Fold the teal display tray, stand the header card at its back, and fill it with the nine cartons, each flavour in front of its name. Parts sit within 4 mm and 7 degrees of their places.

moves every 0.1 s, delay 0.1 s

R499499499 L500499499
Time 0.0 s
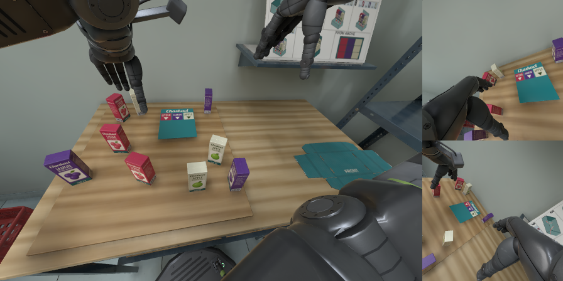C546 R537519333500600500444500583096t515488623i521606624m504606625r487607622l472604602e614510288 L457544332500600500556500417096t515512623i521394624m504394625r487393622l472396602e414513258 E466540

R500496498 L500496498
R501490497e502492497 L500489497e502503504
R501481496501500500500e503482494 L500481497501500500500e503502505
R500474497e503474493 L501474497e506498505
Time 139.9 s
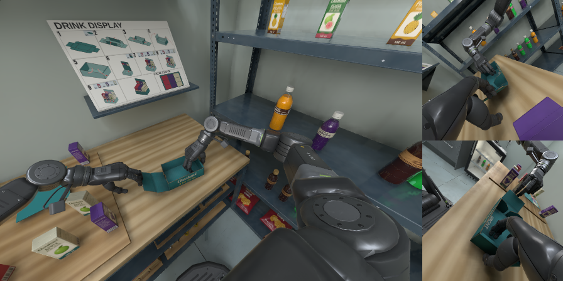C541 R484629357499600500418499442044t515517624i524576625m506576625r490540566l478539559e570578338 L428616323525596515417529452041t515482624i523426625m506425626r490460566l479461560e378570233 E466540

L515491508502500497500i500498500
L516491508502500498500
L517491509i501498500
L518493510i501498500e505495513
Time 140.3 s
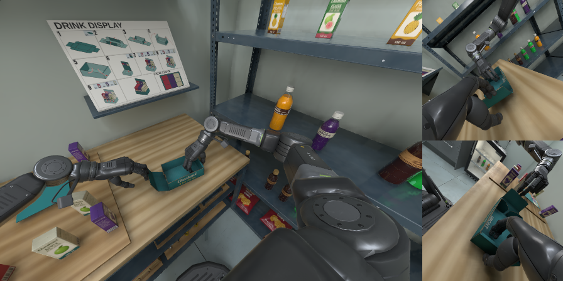C541 R484629357499600500418499442044t515517624i524576625m506576625r490540566l478539559e570578338 L434612327529594517418534453041t515482624i523425625m506425625r490460566l479461560e380571235 E466540

Rm500499501 L520495511500500499500m500499500e506495515
L523497513
L525499514
L527501515i499501500
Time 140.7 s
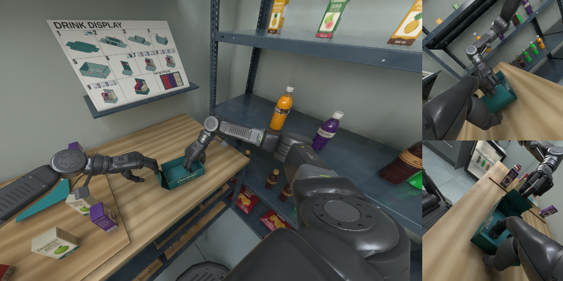C541 R484629357499600500418499442044t515517624i524576625m506576625r490540566l478539559e570578338 L443610332530594517419534453042t515482624i524424625m506425625r490460566l479461560e382569241 E466540

L527504515
Ri500502501 L522509512
L517513509500500501500
L512514506499500503500e509499512
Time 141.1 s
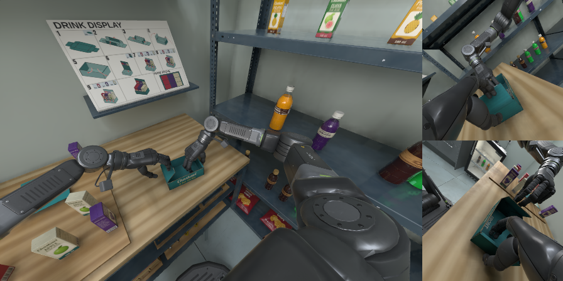C541 R484629357499600500418499442044t515517624i524577625m506576625r490540566l478539559e570578338 L453613338530594517419534453041t515482624i523426625m506425625r490460566l479461560e387571249 E466540

L510514505497500506500i501499500
L506513504495500509500
L505512502493500512500
L503511501492499514500
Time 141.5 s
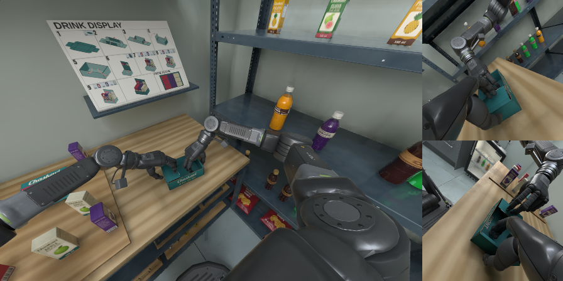C541 R484629357499600500418499442044t515517624i524577626m506576626r490540566l478539559e570578338 L456619340520597512416524452042t515482624i524425625m506425625r490460566l479461560e391569255 E466540

L501510500493500514500
L500509500494500511500
Ri500501500 L499506499495500509500
L499503499
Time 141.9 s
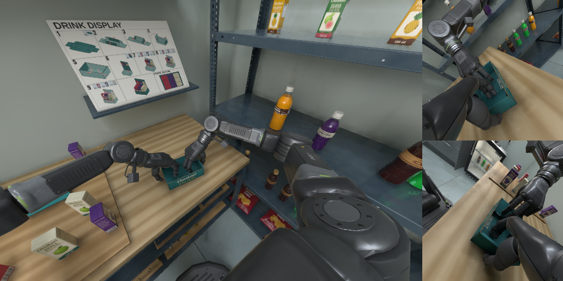C541 R484629357499600500418499442044t515517624i524577626m506576626r490540566l478539559e569578338 L456623340503600502413504450042t515482624i524425625m506424625r490460566l479461560e396562261 E466540

Rm499499500 L499501499499500502500
Lm500501500
Li499500500
Rm500499500
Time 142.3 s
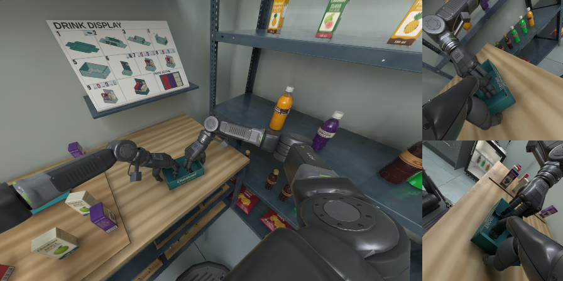C541 R484629357499600500418499442044t515517624i523577625m506576625r490540566l478539559e569578338 L456624339500600500413500450042t515482624i524425625m506424625r490460566l479461560e398561263 E466540

Ri501500500 L500500499499500502500t500495500i500505500
L500501499497500505500m500500499e506489506
L501501500496500508500t500495500i500499500m500499500
L501501500495500510500t500496500i500498500m500499500
L500502499495500510500t500496500
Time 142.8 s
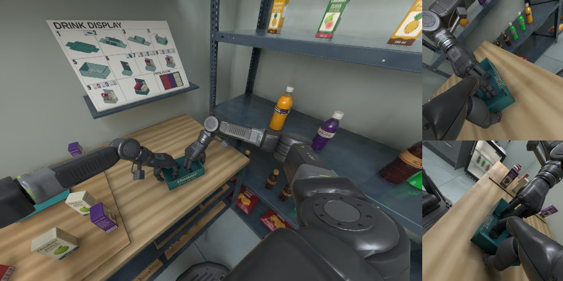C541 R484629357499600500418499442044t515517624i524577625m506576625r490540566l478539559e569578337 L456625339494600497414493450036t515477624i524427625m506425625r490460566l479461560e400558265 E466540

L499502499495500508500t500496500
L498502499497500505500t500496500
L498500498500500500500t500496500
Ri500499500 L496500497503500496500t499496500
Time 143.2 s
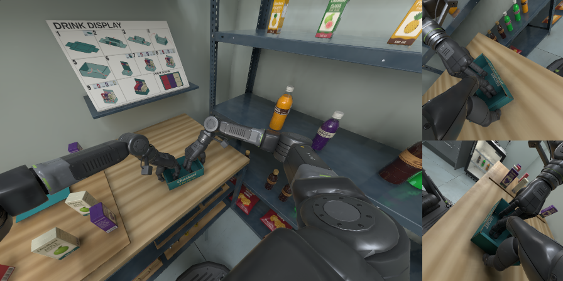C541 R484629357499600500418499442045t515517624i524577625m506576625r490540566l478539559e569578338 L455625339483598490415481451034t516473624i524425625m506424625r490460566l479461560e405555269 E466540

L495499496505500492500t499496500
Ri500499501 L495499497506500490500
L496498497505500490500t500496500
R502505499i500499501m500499501 L496498497505500491500
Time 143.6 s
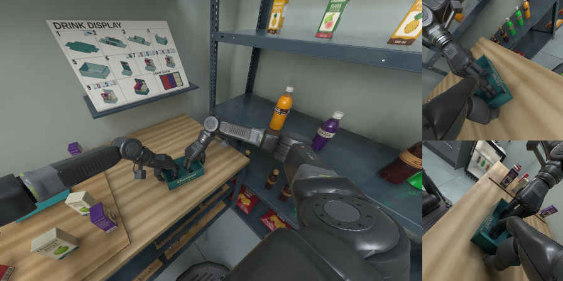C541 R484629357499600500418499442044t515517624i524577625m506576625r490540566l478539559e569578337 L454626338492600496414491450030t515468624i524424626m506424625r490460566l479461560e399558265 E466540

L496498497506500491500t500496500
L496498497506500491500t500497500
L497498497504500492500t500496500
L497499498503500494500t500496500
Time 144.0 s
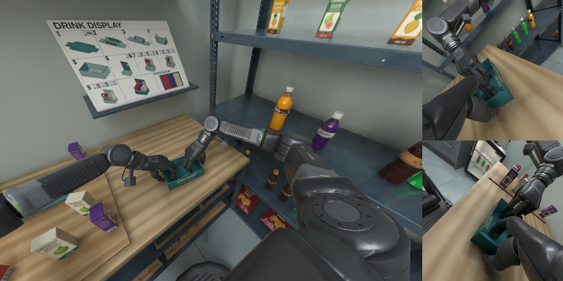C541 R484629357499600499418499442044t515517624i524577626m506576626r490540566l478539559e569578338 L453625338505600504414506450026t515464624i524424626m506424625r490460566l479461560e394564259 E466540

Ri500499500
Lt500496500
Lt500496500
Ri500498499m501500500 L500499499t501494497i499504499m500504499l500500499
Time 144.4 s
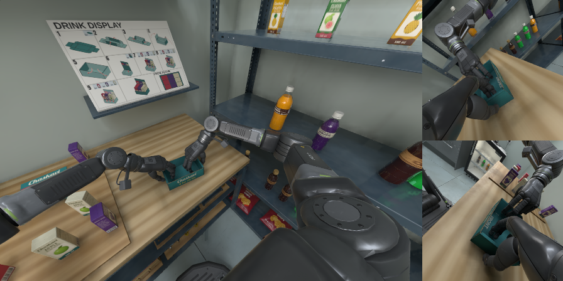C541 R484629357499600500418499442044t515517624i524576626m506576626r490540566l478539559e569578338 L453625338510599507414512450022t515461625i524424626m506423625r490460566l479461560e393566257 E466540

Lt502480491i499512498m500511497r500500498l501499498
Lt504468482i498519496m499518495r500500497l501500497
Rm500501501 Lt505467481i498518496m499516495r500500497l501499497
Li498516495m499514495r500500497
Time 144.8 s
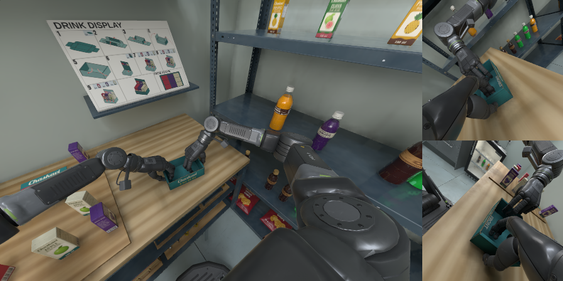C541 R484629357499600500418499442043t515517624i524575625m507574625r490540566l478539559e570578337 L453625338510599506414512450010t515454622i524429625m506430624r490460564l479461558e393566257 E466540

Rm500503501 L502497499t505470482r500500497l501500497e500495502
Ri500500501m500504501 L502496500r500500497l500500498
Ri500501501 L502496500i499515496r500500497l500500498
Rm500505502 Lt504470483r500499497l500500498
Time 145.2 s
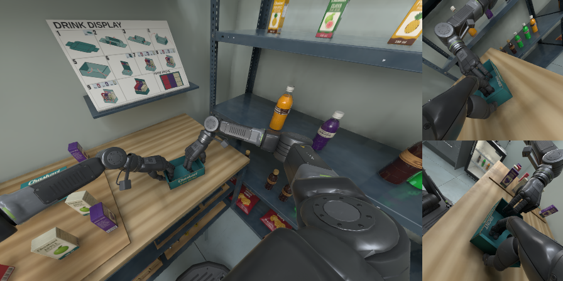C541 R484629357499600500418499442042t515517624i524575625m506574624r490540566l478539559e570578338 L453625338510599507414512450007t515454622i523432624m506432623r490460561l479461555e393565257 E466540

Ri500503501m500505502
Ri500504501 Li499512497m500510497r500499498l500499498
Ri500505501m500505502
Rm500506502
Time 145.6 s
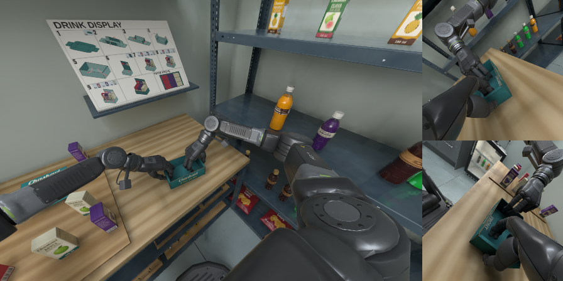C541 R484629357499600500418499442042t515517624i524573625m506575625r490540566l478539559e570578338 L453625338510599506414512450001t515450622i523435624m506435623r491459558l479460553e393565257 E466540

Ri499505501 Lt504472483r499499499l500499499
Ri499506501 L502499500496500500500t502478488i499508497m500506497
L502500501489501502500t501483492i499505498m500504499l500499499
Ri500506501m501506502 L502501503484501501500t501487494i499504499m500502500r500499499
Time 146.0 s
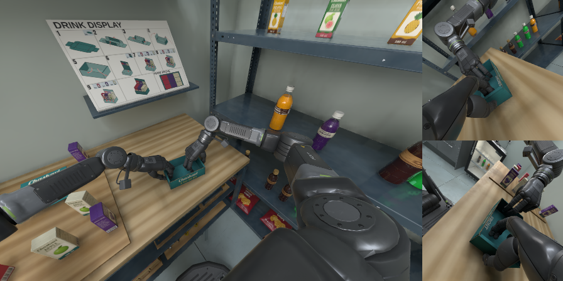C541 R485629357499600500418499442043t515517624i523574625m506575625r490540566l478539559e570578338 L453625338510599505414511450001t515451622i523435624m506435623r490458557l478459551e393565258 E466540

Ri500507501 L502502503482501499500t501489495i500502499m500501500
L502505502485501497500t500491496i500501500m500499500r500499499
L501509501490500497500t500492497m500499500
Ri500507501 L501512500494500498500t500492497i500499500m500498501
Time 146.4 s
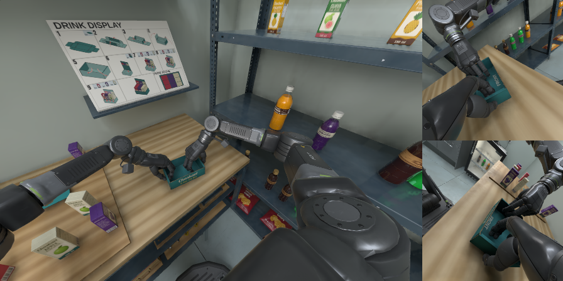C541 R485629358499600500418500442044t515517624i523575625m506576625r490540566l478539559e570578338 L453625338510598485414501450003t515452622i523435624m506435623r490458556l478458551e401565265 E466540

L500513499t502490496i500499500m500499500
Lt502490496
Ri501506500 Lt501490496
Ri502506500 Lt501491496
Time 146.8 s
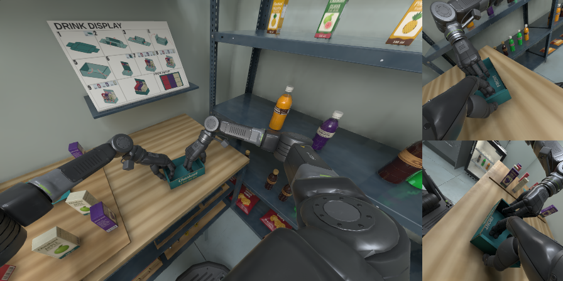C541 R484629358499600500418500442045t515517624i523576626m507577626r490540566l478539559e569578338 L453625339512597480413501450006t515455623i523434624m506433623r490457554l478458551e403566267 E466540

hold
Lt501491497
Ri501503500
Lm500499501
Ri500502500m500504501
hold
Ri500501501
Ri500500501
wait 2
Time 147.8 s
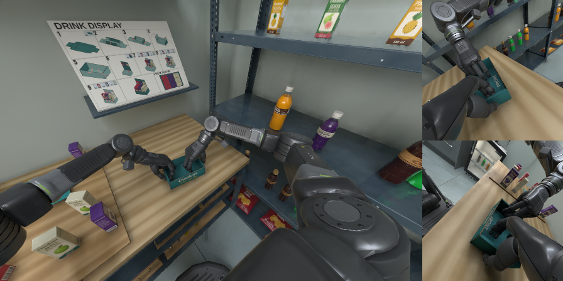C541 R484629358499600500418499442046t515517624i524578626m506577626r490540566l478539559e569578338 L453625339512597481413501450007t515455624i523434624m506432624r490457554l478458551e403566267 E466540

Ri500499500
hold
Rm500503501
hold
Ri500499500
Ri500498500m500502501
hold
hold
hold
Ri500498499
Ri500497499
Rm500502500
Rt500501500m500502501
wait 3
Ri500500501
hold
hold
Rm500501501
hold
Rt499501500
Ri500501500
hold
Rt500502500
R501505500500501499500t500501500i500498500m500498500 L499511498t501491497
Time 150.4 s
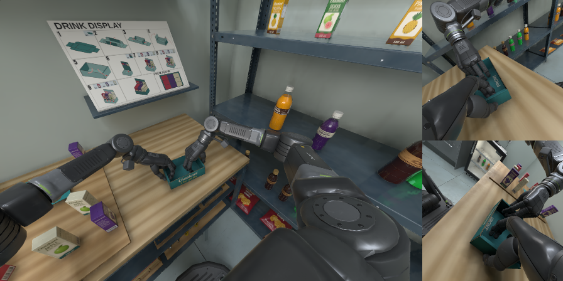C541 R484629357499600500418499442044t515517624i524575625m506577625r490540566l478539559e569578338 L453625339512597481413501450007t515455624i523434624m506432624r490457554l478458551e403566267 E466540

R502502500500505499500i500496500m500495500 L499507498t500498499i500499501r500500503l500501501
R504498499500508499500 L499502498t500511500i500497501m500499500r500502508l501502505
R505495500500507499500t501500500i500495500 L500498498t500520501i500496501m500498501r500502507l500501506
R504493501i500495500m500495500 L500493498499499500500t500521501l501502507
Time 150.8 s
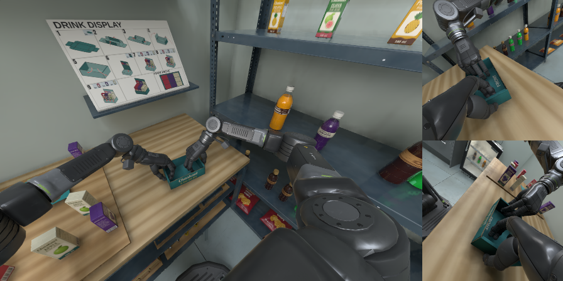C541 R486629356500600500414500449040t515518624i524572625m506573625r490540566l478539559e572578337 L453625338512597479413500450012t515459624i523433625m506432624r490459559l478460553e403565266 E466540

R502492500i500496500m500495500 L500482496504500502500r500500503e491485496
R502493499501500499500i500495500m500495500 L500472495509500505500t500505500r500500502l501501503e485476492
R502494499i500495500m500495500 L500468495512500507500r500500502e484473490
R503496500i500495500m500495500 L501471496512500507500r500500502e487476491
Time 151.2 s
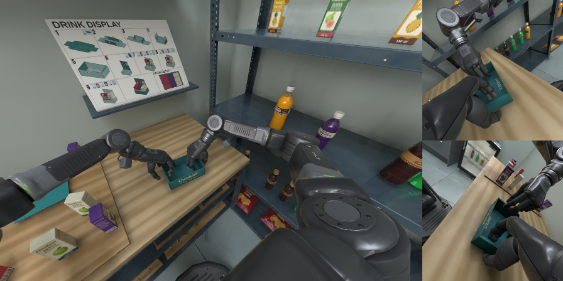C541 R487626357500600500414500450035t515517624i524567625m506567625r490540566l478539559e574576336 L453617337507599487413500450031t515477624i523430625m506431625r490459563l479461559e399560264 E466540

R503497501i500495500m500495500 L501477497510500505500r500500502e491481494
R503498501i500495500m500495500 L501483498507500504500
R502499500i500495500m500495500 L500490499504500502500
R502499500i500495500m500495500
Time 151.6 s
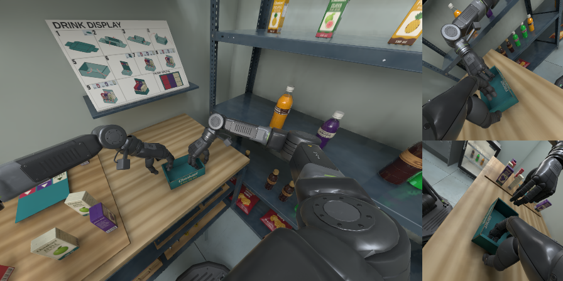C541 R488625358500600500413501450029t515517624i524560625m506561625r490540566l478539559e574576336 L454609337500600500413499450031t515476624i523430625m506430625r490459565l479461560e395551260 E466540

R502499500i500495500m500495500 L499499498
Ri500495500m500495500
Ri500495500m500495500
Ri500495500m500495500
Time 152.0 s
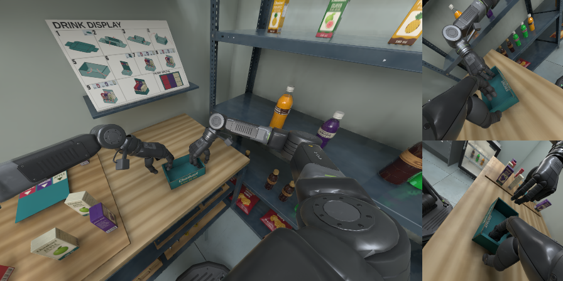C541 R489626358500600500414501450023t515517624i524555626m506555625r490540566l478539559e575576336 L453608337500600500414500450031t515476624i523430625m506430625r490459565l479461560e394551260 E466540

Rt500509499i499497499m500498499
Rt500506500i500498500m500498500
Rt500508500i500499500
R500499499t500506500
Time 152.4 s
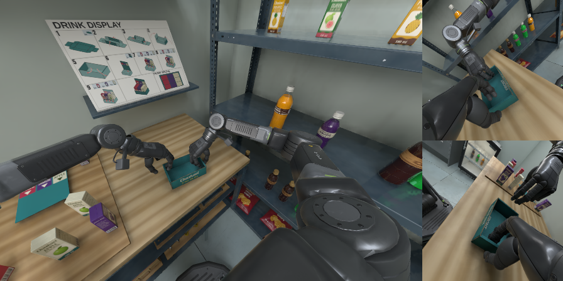C541 R489626358500600500413501450013t515523624i524551626m506551625r490540566l478539559e575576336 L453608337500600500414500450031t515476624i523430625m506430625r490459565l479461560e394551260 E466540

Rt500507500
Rt499507500
Rt499506500
Rt500502499i500498499m500499499 L499501498
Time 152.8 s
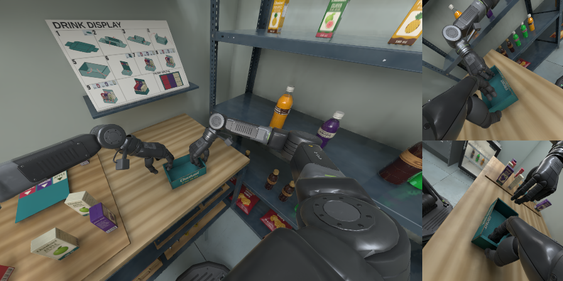C541 R489626358500600500414501450006t515530624i524550626m506551626r490540566l478539559e575576336 L453608337500600500414500450031t515476624i523430625m506430625r490459565l479461560e394551260 E466540

Rt501507498i499495498m500496498r500500499l501500499 L498501498
Rt501512496i498492497m500493496r500500497l501500497
Rt501514496
Rm499494497r500500497
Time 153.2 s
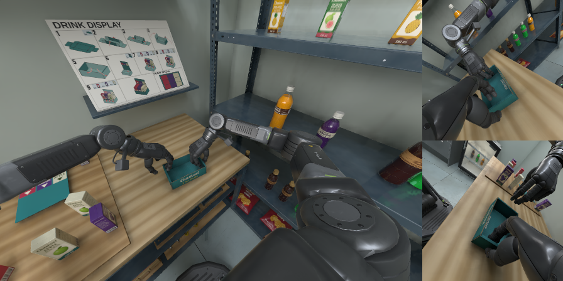C541 R489626358501600500413501450003t515532624i524549625m507549625r490540564l479539557e575576336 L453609337500600500414500450031t515476624i523430625m506430625r490459565l479461560e394551260 E466540

Rt501514496i498493497m499494497r500500497l501500498
Rl501501498 L499495498
R500500498t502514496r500500497l500501498 L496485495
R496501498r500500497l500500498 L491472491
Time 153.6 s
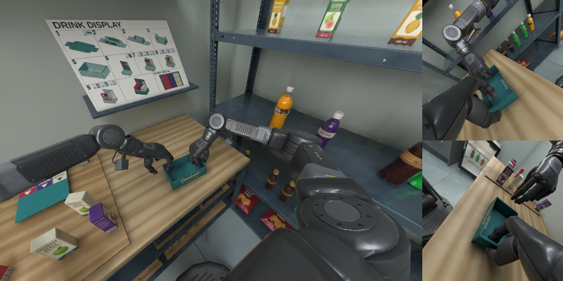C541 R489626358500600500413501450002t515532624i524548625m507549625r490540561l479540555e575576336 L453608337500600500414500450031t515476624i523430625m506430625r490459565l479461560e394551260 E466540

R486500497500499500500 L484461487e488481486
R476500496500497500500r500501498l500501498 L478460485500498500500e486477482
R469500495500497500500 L477470486500492500500
R466500495500497500500 L479481487500487500500
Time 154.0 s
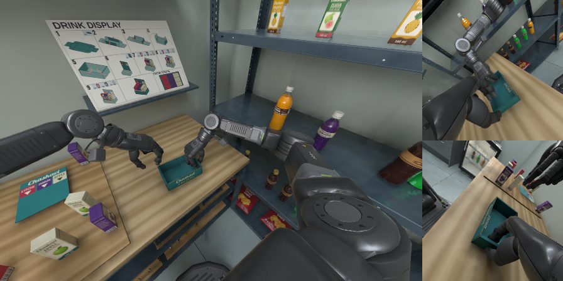C541 R482626358500600500415500448002t515532624i524548625m507549625r490540558l479541553e570577337 L446593332500600501415500448031t515476624i523430625m506430625r490459565l479461560e389544254 E466540

R465500495500497500500r500501499l500501499e468502507 L481488488500483500500
R466500495501497500500 L481492489500482500500
R465500495501497500500 L480494490500481500500
R465500495500497500500r499501499l500500499 L479496489500481499500
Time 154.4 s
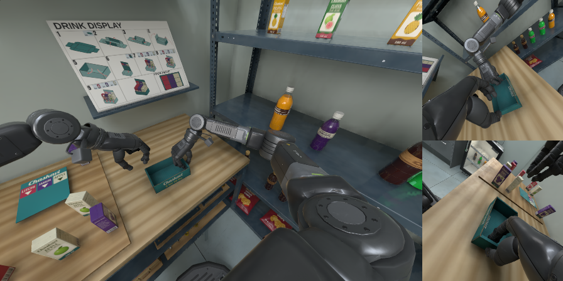C541 R470626356501600500417501445002t515532624i524548625m507549625r490541557l478542552e558578340 L439589329499600501427500431031t515476624i523430625m506430625r490459565l479461560e384538245 E466540

R465500495500497500500 L477497489500481499500
R465500495500497501500 L476498489500481500500e492487478
R466500495501497501500 L477499489500482500500e494486480
R467500495501497500500 L478498489500482500500
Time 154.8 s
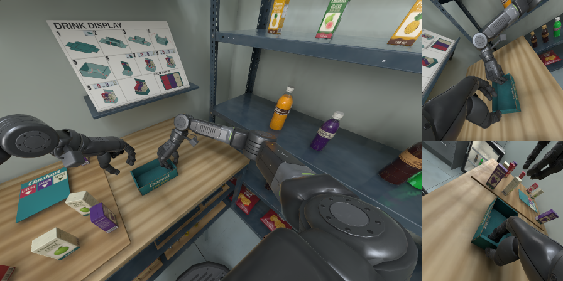C541 R454626354500600500420500440002t515532624i524548625m507549625r490542556l478542551e543579341 L429588324500600501452501412031t515476624i523430625m506430625r490459565l479461560e380533236 E466540

R468500495500497500500 L478498488500481500500
R472501496500497500500 L477498489500481500500
R480501497 L477499489500481500500
R488500498 L478499489500482501500
